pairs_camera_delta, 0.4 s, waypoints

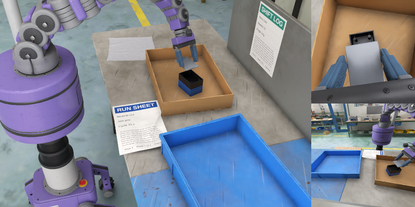R 152 -194 1530, 26 94 23, -86 33 -40, 69. Base. Camera 978, -1 -77 -64

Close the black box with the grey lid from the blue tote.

position x=+10 y=+17 z=-5 rotation rx=+0.0 ry=+0.0 rz=+0.0 grip=-10 | base forward=+0 left=-1 turn_left=+0.0
